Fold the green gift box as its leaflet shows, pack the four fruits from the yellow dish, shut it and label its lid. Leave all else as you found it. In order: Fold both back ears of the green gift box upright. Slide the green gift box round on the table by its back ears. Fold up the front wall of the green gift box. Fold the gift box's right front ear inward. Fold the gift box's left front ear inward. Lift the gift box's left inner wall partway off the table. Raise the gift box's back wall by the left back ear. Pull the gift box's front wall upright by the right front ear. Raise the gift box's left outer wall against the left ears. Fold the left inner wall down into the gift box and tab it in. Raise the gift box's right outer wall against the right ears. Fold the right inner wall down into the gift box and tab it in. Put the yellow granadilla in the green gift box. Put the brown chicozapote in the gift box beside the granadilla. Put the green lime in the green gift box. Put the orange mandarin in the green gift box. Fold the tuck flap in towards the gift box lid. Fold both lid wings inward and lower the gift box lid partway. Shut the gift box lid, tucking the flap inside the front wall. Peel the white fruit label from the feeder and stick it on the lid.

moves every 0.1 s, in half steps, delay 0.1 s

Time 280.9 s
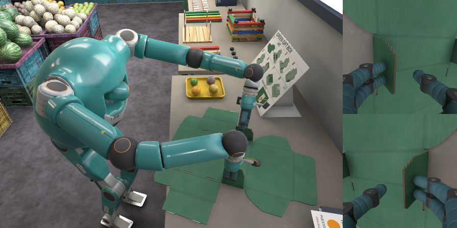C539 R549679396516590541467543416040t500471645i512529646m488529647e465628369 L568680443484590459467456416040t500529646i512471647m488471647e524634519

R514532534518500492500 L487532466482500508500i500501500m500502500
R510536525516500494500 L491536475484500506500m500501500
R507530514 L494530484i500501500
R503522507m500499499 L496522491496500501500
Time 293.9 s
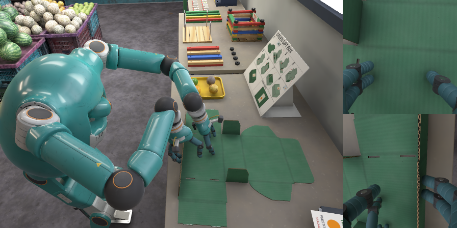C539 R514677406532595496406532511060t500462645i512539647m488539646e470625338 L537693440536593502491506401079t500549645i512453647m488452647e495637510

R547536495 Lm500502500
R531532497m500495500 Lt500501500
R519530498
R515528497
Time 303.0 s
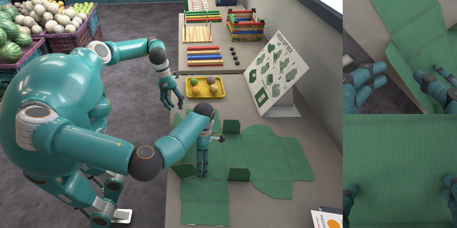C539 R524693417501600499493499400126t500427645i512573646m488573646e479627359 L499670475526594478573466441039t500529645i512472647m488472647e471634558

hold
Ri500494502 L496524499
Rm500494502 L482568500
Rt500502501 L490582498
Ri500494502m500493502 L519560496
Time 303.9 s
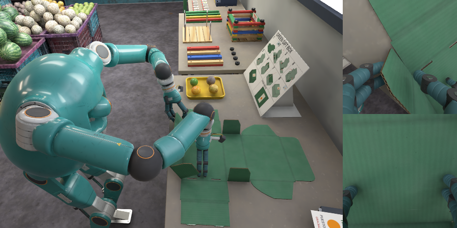C539 R524694417501600498493498400126t500426645i512572646m488572646e479627359 L504688474526594478572466440039t500529645i512472647m488472647e468644557

Rt500504502m500493503 L539486493501532502500
L531484489503534503500i500501500
Rm500492503 L526486484504534501500
Rt500504502i500493502 L525486483504534501500
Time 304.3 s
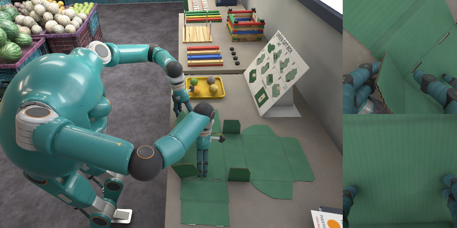C539 R525693417500600498492499400126t500427645i512572646m488572646e479627359 L512686472519595475558469424040t500529645i512471647m488472647e472642555

L523486481503534503500i500502499
Rt500505502 L520486476503534503500i500503499
L517488471504534501500
L515490471504534501500
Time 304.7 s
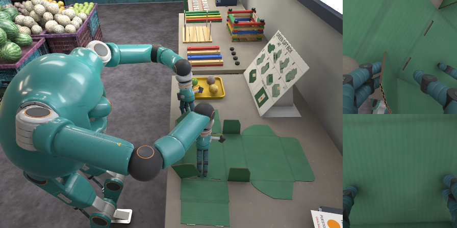C539 R525693417500600499492499400126t500427646i512572646m488572646e479627359 L516683467511596474537471412040t500529645i512471647m488472647e477640550

Ri500493503 L511490470504532501500i500503499
Rm500491503 L505492468506532501500
L504494466506532501500i500503499
Rt500505501 L502496466504534501500
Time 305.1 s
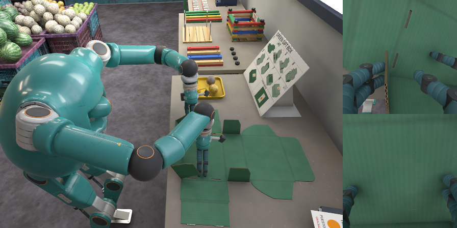C539 R525693417500600498492499400126t500427646i512572647m488572647e479627359 L517681461504597475514475404040t500529645i512472646m488472647e483639542

Rt500506501 L500498459505532503500i500503500
L492500449511530507500
L481506440512528509500i500501500
Ri500492502 L471514440512528509500i500498500m500503499
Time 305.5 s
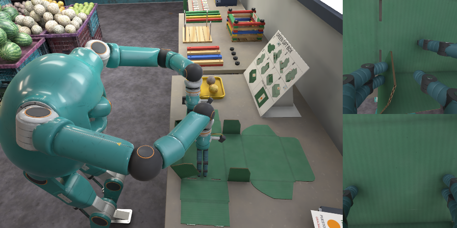C539 R525693417501600498493498400126t500427645i512572647m488572646e479627359 L516680451495598481492480402039t500529645i512474646m488470647e489638531

Rm500490502 L465518449511526507500
Rt500506502 L466520463509522504500m500504499
L473518477505514503500
Rt500506503m500490503 L482514488503506503500m500503499
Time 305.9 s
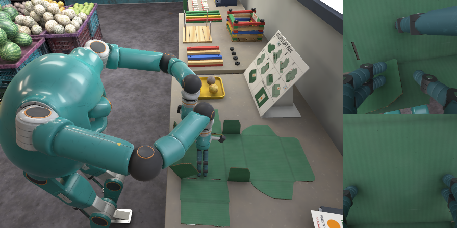C539 R525693417501600498493498400126t500427645i512572646m488572646e480627359 L508684442488599490475487404040t500529645i512472646m488472646e493639518

L489510493
Rt500507503i500492503 Lm500502500
hold
hold
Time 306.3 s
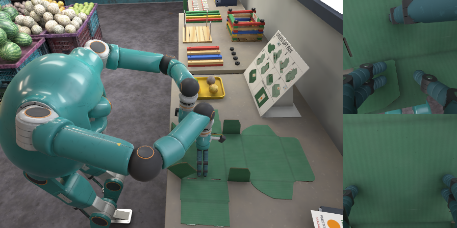C539 R525693417501600499493499400126t500427646i512572646m488571646e479627359 L506685441487599491474488404039t500529645i512472646m488473646e493640516

L526466521495488497500t500509500i500491500m500492500
Rm500490504 L548432540489476495500t500517500i500483500m500480500
L555414554487472493500t500524500i500476501m500471500
Rm500491504 L550420559487474493500i500481500m500479500
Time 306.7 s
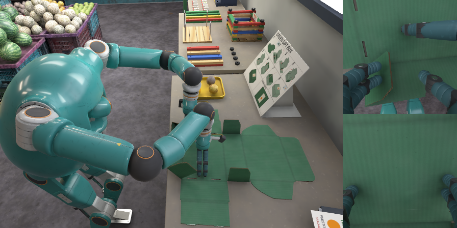C539 R525693417501600499493499400126t500427646i512572647m488571646e479627359 L512676446491598485484483403062t500541646i512461647m488461647e493636522

L550430567481482495500m500490500
L550446576472490497500
L554460583467496500500
L555470587463502499500t500501500
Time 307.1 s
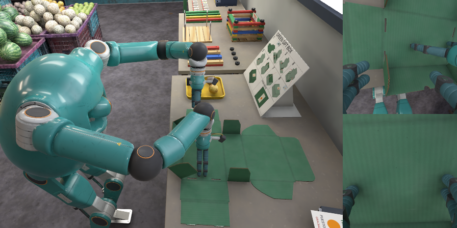C539 R525693417500600498493498400126t500428646i512571647m488571647e480627359 L524660463497593464496464407091t500555646i512446646m488446647e486630541

R499522496t500506501m500491502 L551486590463504499500
L538504589469504501500
Ri500493502 L528530591475502502500
L518552591479500501500
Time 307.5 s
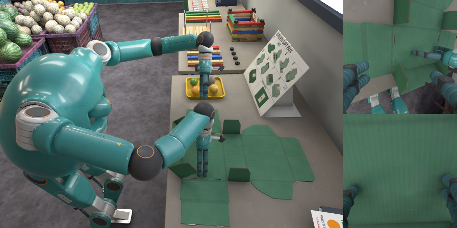C539 R525693417501600498493498400126t500428645i512571647m488571647e480627359 L532659480496583445494445417092t500555646i512446646m488446647e478632551

L510566589481500502500
Rt500506502 L507570582481500502500
Ri500494502 L506576551
L506578520496500501500
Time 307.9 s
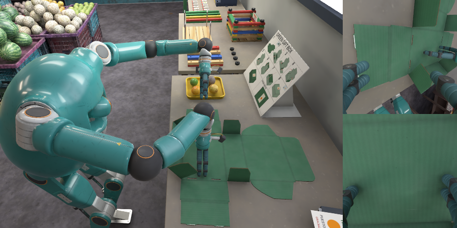C539 R525693417501600498493498400126t500428645i512571647m488571647e480627359 L534673498495575434495433426092t500555646i512446646m488446647e468639560

L503572503
L502558500
Rt500506503 L502532499
hold
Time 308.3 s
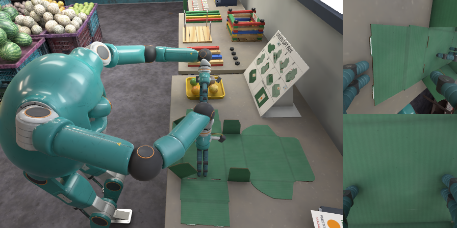C539 R525693417501600498493498400126t500428645i512571647m488571647e480627359 L534686499495574433495433426092t500555646i512446646m488446647e466645559

Ri500495502
hold
L503504497
R499522498501500502500 L504502484m500497499
R499522498500500502500t500505501m500492502 L506500473500502500500i500498500
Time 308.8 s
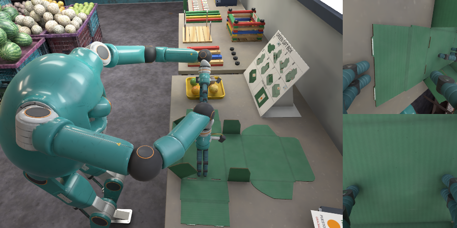C539 R525693417501600499493499400125t500428646i512571647m488571647e479627359 L534686499495574433495433426091t500555646i512447646m488447647e466645559

L506500473
Ri500496501 L505498481m500498500
Rm500493502 L500492490
L500482492i500502501
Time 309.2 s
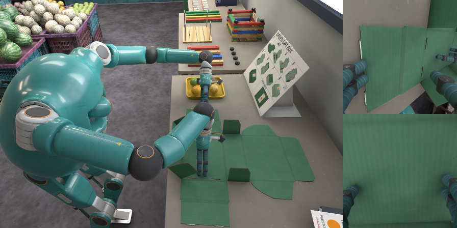C539 R525693417501600498493498400125t500428645i512571647m488570647e480627359 L535685495495575434494433426094t500555646i512443646m488444646e468646557

Ri500496501m500494503 L502474492m500502501
L502466490i500504501
L502460484i500506501m500504501
Rt500504502i500497501m500494502 L500456475i500507501m500505501
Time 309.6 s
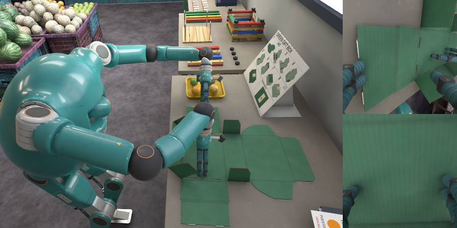C539 R525693418500600498493498400125t500428646i512570647m488571647e480627359 L535680494495575434494434425096t500555646i512441646m488441646e468644558

L498454465i500508501m500507501
Ri500498501 L498456456i500509501m500508501
L497462450i500510501m500509501
Rt500503501 L497472452i500510501
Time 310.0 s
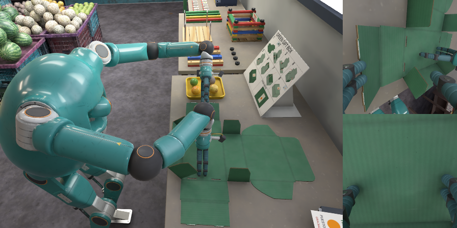C539 R525693418500600498493498400125t500429646i512570647m488571647e480627359 L534670488495575434494434425095t500555646i512443646m488443646e471640557

Ri500499501 L500484482m500507501
Rm500494501 L502494519i500502500
Rm500495501 L506510543i500496500m500499500
L507530549m500496500
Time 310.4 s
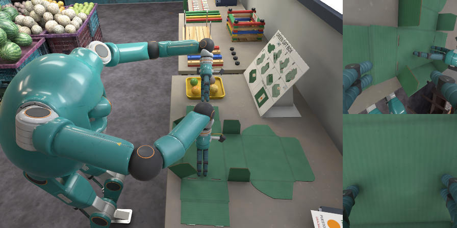C539 R525693417501600498493498400124t500428646i512570647m488570647e480627359 L534666486495574433494433426088t500555646i512451647m488450647e472639556

Rt500503500i500500499 L507540549i500496500
Rt500502500m500496501 L506538545
L504524528m500499499
R499522496i500501500m500496501
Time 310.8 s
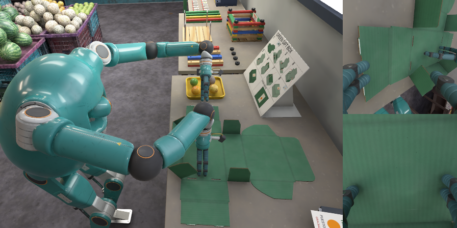C539 R525693418501600498493498400125t500428645i512570646m488570647e480627359 L535674496495574433494433426091t500555646i512446647m488446647e468640559

Rm500497501
Rm500497502
L502508499t500504500i500496499m500496500
L502540499t500505500i500494499m500494500
Rt500501501 L499570494
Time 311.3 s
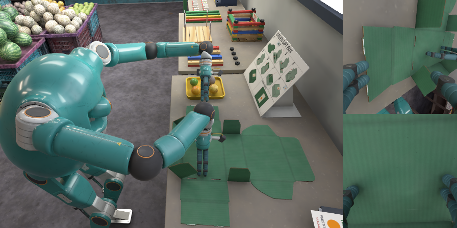C539 R525693418500600498493498400125t500428645i512571647m488570647e480627359 L535675497495574433494433426095t500557646i512445647m488444646e468641559

Rm500497501 L498558483i500497500
Rm500498501 L501522471t500501500m500499500
Rt500501501 L500504459498500500500
L498496454496500501500
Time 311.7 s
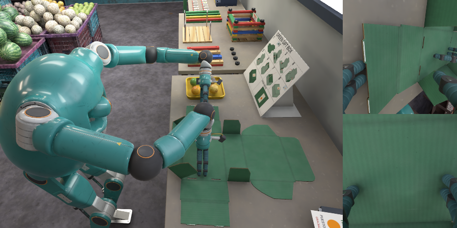C539 R525693418500600498493498400125t500428646i512571647m488570647e480627359 L534684492495574433494433426102t500560646i512440646m488441646e468646557

Ri500501501 L498470458487500501500
Rm500499501 L500444465481500502500
L499438471487500501500
Rt500500501 L499444471
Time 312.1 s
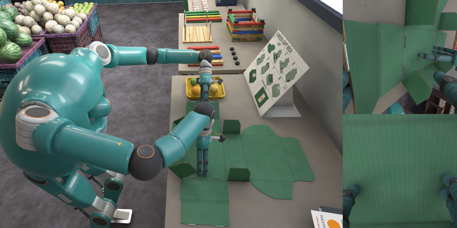C539 R525693418500600498493499400125t500429646i512572647m488571647e480627359 L533676484494567426495426433103t500560646i512440646m488440646e469646556

Rt500499500i500500499m500499500 L501448471
L499452469
Rt500502500i500501500 L499456461504500501500i500502501m500502501
Rt500506502i500497502m500496502 L499462452506500499500
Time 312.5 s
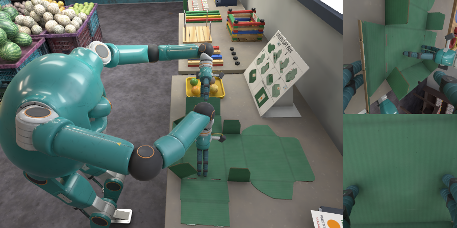C539 R525693418500600499493499400126t500428646i512572647m488571647e480627359 L533664476494568427495427432104t500560646i512439646m488439646e473642554

Rt500507502i500496502m500495502 L498464448508500500500
Rt500505501i500496501m500496501 L497464444510500500500i500503500
Ri500497501 L497466427516500500500m500502500
L496470413521500497500
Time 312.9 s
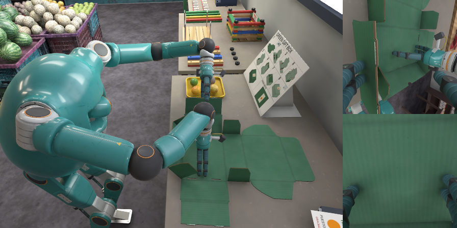C539 R525693418500600498493498400126t500428646i512572647m488571647e480627359 L532657466494573432494431427103t500560646i512440647m488440647e478638550

Rt500504501m500497501 L498482438515500497500m500502500
Rt500503501i500498500m500498501 L501488478508500500500
Rt500502501 L511464505516498500500
Rt500502501i500499500m500499501 L516434510527500498500
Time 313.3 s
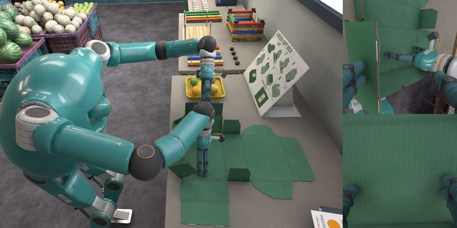C539 R525693418501600498493498400126t500428645i512572647m488571647e480627359 L531653456495580440494440420102t500561646i512441647m488441647e485633541

Rt500501501 L513446507521500499500
Li500499500m500500499
Li500499500m500499500
L502502500
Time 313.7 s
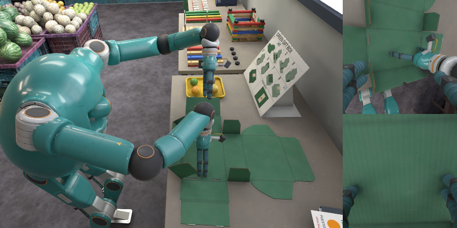C539 R525693418500600498493498400126t500428645i512571647m488570647e480627360 L533644458496587450493450414102t500561646i512441647m488442646e489623536

L506502499502500499500t500496500i500504500m500505500
Rm500499500 L522508501511500496500t500488500i500512500m500512500
Rm500500499 L540514503522498493500i500512500m500512500
Rm500501500 L550516504527498492500t500492500i500512500m500512500
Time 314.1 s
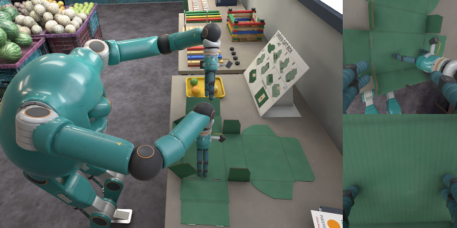C539 R525693418500600498493498400126t500428646i512572647m488571647e480627359 L536645458498589455492455411087t500553646i512448647m488449647e490623535

Rt500501500m500500501 L550516504529498490500t500495500i500512500m500512500
L550518506529498490500t500496500i500512500m500512500
L550518504529498490500t500494500i500512500m500512500
L549526501527498490500t500492500i500511500m500511500
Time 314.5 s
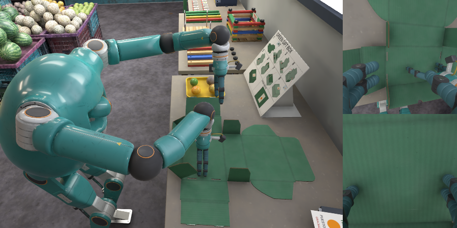C539 R525693418500600498493498400126t500428645i512572647m488571647e480627359 L547648460505597475491475403066t500546646i512463647m488463647e494617526

L546534497525498490500t500491500i500505500m500505500
L543550494521498489500t500489500i500505500m500505500
L540564489515498487500t500496500i500501500m500501500
L539574485511498488500t500496499i500506499m500506499
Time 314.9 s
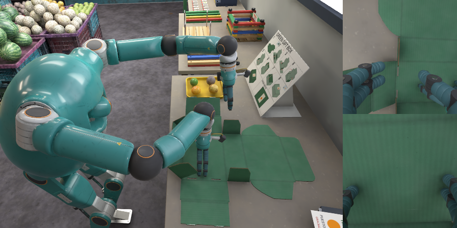C539 R525693418500600498493498400126t500428645i512572647m488571647e480627360 L556657460513599492491493401047t500535646i512471647m488471647e497616516

L537574484511498490500t500496500i500501500m500501500
L523548489508498494500t500495500
L509518496t500496500i500502500m500502500
Lt500491498i500507499m500507499
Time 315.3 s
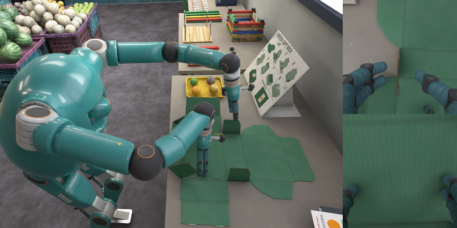C539 R525693418500600498493498400126t500428645i512572647m488571647e480627360 L562669458518598499492500400040t500531646i512473647m488473647e498620509

Lt500499500i500499500m500499500
hold
hold
hold
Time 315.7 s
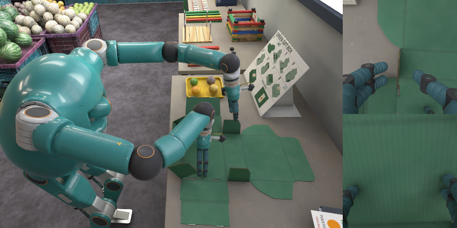C539 R525693418500600498493498400126t500428645i512572647m488571647e480627360 L562669458519598499492500400037t500528645i512473646m488473646e498620510

L500502498
hold
hold
hold
R499526496500500502500 L512530501t500495500i500505500m500505500
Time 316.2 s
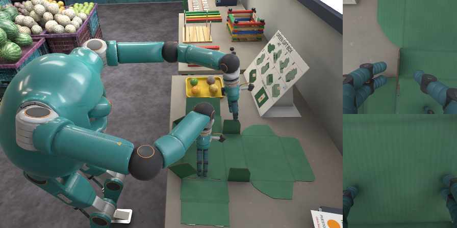C539 R525693418500600498493498400126t500428645i512572647m488571647e480627360 L562669458519598499492500400039t500529645i512472647m488472646e498620510

R499528496498500501500 L518556500
L515562499t500495500i500505500m500505500
L508550500t500495500i500505500m500505500
L504536501t500495500i500505500m500505500
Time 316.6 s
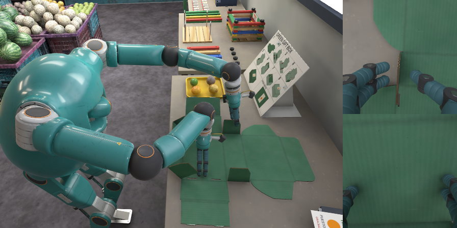C539 R525693418500600498493498400126t500428645i512572647m488571647e480627360 L564678458519598499492500400029t500523645i512477647m488477646e498624508

L502522499t500495500i500505500m500505500
Lt500495500i500505500m500505500
L503504497t500495500i500505500m500505500
Lt500495500i500505500m500505500
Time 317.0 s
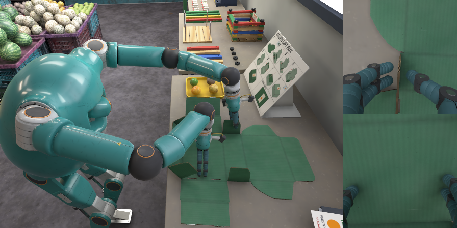C539 R525693418500600498493498400126t500428645i512572647m488571647e480627360 L564682458519598499492500400017t500517645i512483647m488483646e497627508

Lt500495500i500505500m500505500
L502502499t500495500i500505500m500505500
Lt500495500i500505500m500505500
Lt500495500i500505500m500505500
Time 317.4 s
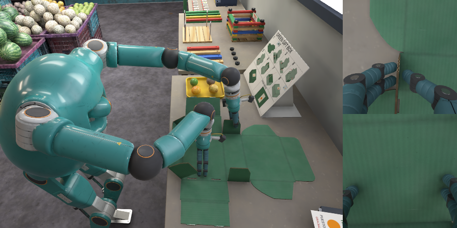C539 R525693418500600498493498400126t500428645i512572647m488571647e480627360 L564682458519598499492500400003t500510645i512489647m488490647e497627508

Lt500495500i500505500m500505500
Lt500499500i500503500m500501500
Lt500494497i500505498m500505498
Lt500487493i500509495m500510495
Lt500483490i500513493m500513493
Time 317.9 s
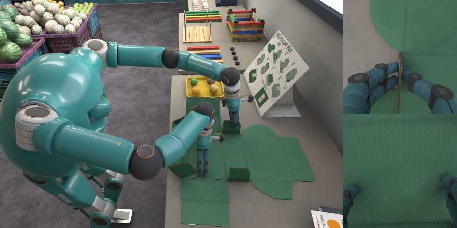C539 R525693418500600498493498400126t500428645i512572647m488571647e480627360 L564682458519598499492500400000t500508646i512492647m488492647e497627508

Lt500484491
Lt500484492m500513494
L502500499
L496496499499500498500e500508510
L490490500499500496500
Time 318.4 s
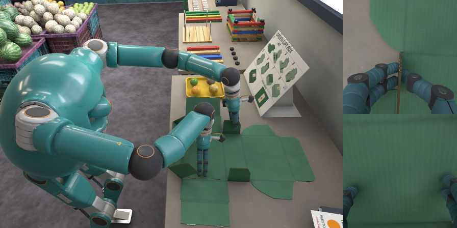C539 R525693418500600498493498400126t500428645i512572647m488571647e480627360 L564682458519598499492500400000t500507645i512492646m488492646e497627508

L481484504499500496500
L472482504499500496500
L462482503499500494500
L456484502500500492500
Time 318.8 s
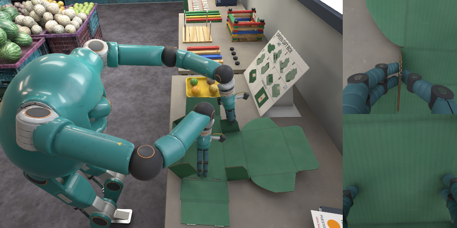C539 R525693418500600498493498400126t500428645i512572647m488571647e480627360 L559679458523597498492500400000t500508645i512493646m488493646e496628514

L450490503500500492500
L448496504499500494500
L448504504499500494500
L448512504499500494500
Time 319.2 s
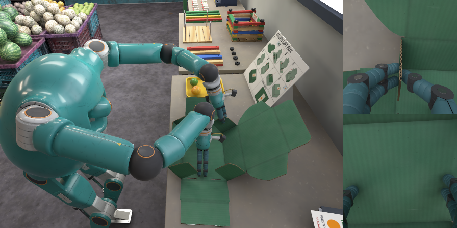C539 R525693418500600498493498400126t500428645i512572647m488571647e480627360 L549677459531595498492500400000t500508645i512493645m488493646e494628523

L450520503499500494500t500483491i500510496
L454526503499500496500
L462528503501500496500
L469530503501500496500
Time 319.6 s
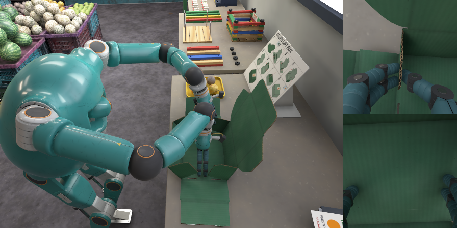C539 R525693418500600498493498400126t500428645i512572647m488571647e480627360 L539680460536593497492499400000t500508645i512493645m488493646e491631530

L477526501
L487520501
L494514501
hold
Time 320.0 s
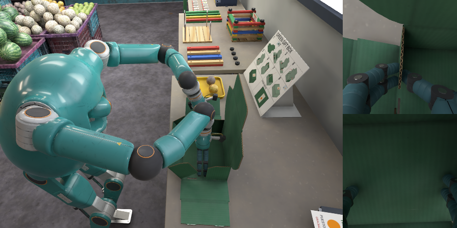C539 R525693418500600498493498400126t500428645i512572647m488571647e480627360 L535683460539592497492500400000t500508645i512493645m488493646e490633532

hold
hold
R491484494t500500501i500500501
R481442493500502502500t500499501i500501500m500501500
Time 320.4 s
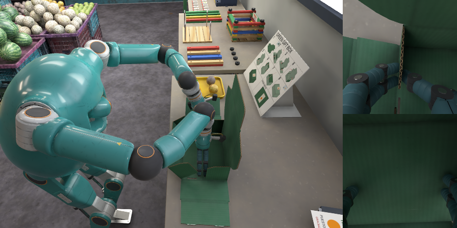C539 R524693418500600498493498400126t500428645i512572647m488571647e480627360 L535683460539592497492500400000t500507645i512493645m488493646e490633532

R483410492506510508500t500498501i500502500m500503500
R486412489513518515500t500498500 L500508502500500500500
R489422485518524519500m500501500
R492428482520526521500
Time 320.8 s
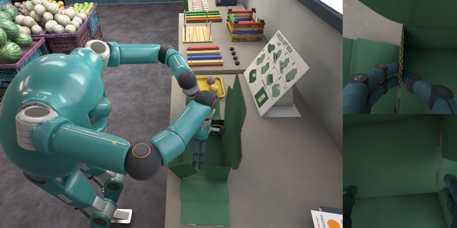C539 R521676416493600505483504401126t500426646i512574647m488574647e479621355 L535683460539592496492499400000t500507645i512493646m488493646e490633532

R496444481520526521500
R498460481520524521500
R498476481520526521500
R500486482520526521500
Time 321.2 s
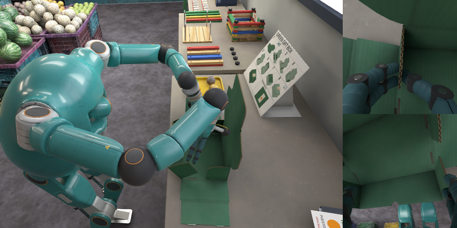C539 R519665412481596522463514408126t500425646i512574647m488574647e477618349 L535683460539592496492499400000t500507645i512493646m488493646e490633533

R501492480520526521500
R500492482520526521500
R500492482520524521500
R501492480520526521500
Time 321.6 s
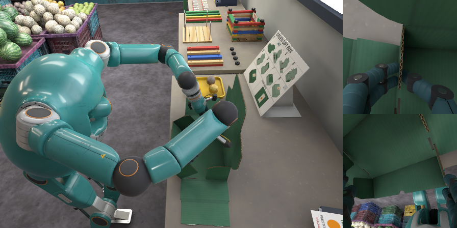C539 R519662408473587541443520420126t500425646i512574647m488573647e474621344 L535683460539592496492499400000t500507645i512493646m488493646e490633533

R501494480518526519500 Lt500483491i500510497
R501492480518526519500
R500492482520524521500
R498492481520524521500
